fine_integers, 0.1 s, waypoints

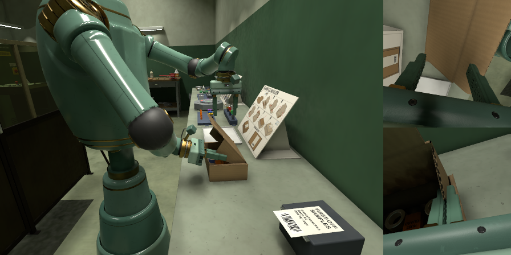R 401 -101 91, 97 1 -26, -1 -100 -4, 2. L 422 21 220, -1 0 -100, -100 -3 1, 64. Base. Camera 314 -765 419, -3 95 -31, 100 2 -3
40058,-10114,9052,-24676,495,-18932,206,42194,2080,22049,22524,-21862,-98,6417,0,0,0

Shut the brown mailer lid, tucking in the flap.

40078,-10114,9085,-24657,500,-19084,0,40256,681,20203,22538,-21849,-71,6416,16,21,-1
